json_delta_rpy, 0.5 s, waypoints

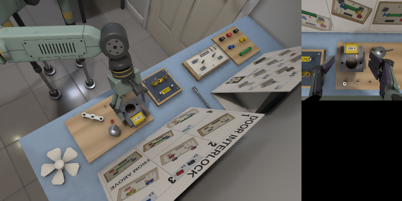R 775 222 69, 41 9 -91, 22 -98 0, 93. Camera 979 96 642, -32 31 -90, 42 89 16

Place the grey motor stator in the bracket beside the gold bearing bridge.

{"arm": {"position": {"x": 0.0, "y": 0.7, "z": -36.1}, "rotation": {"roll": -0.1, "pitch": 0.1, "yaw": 0.2}}}
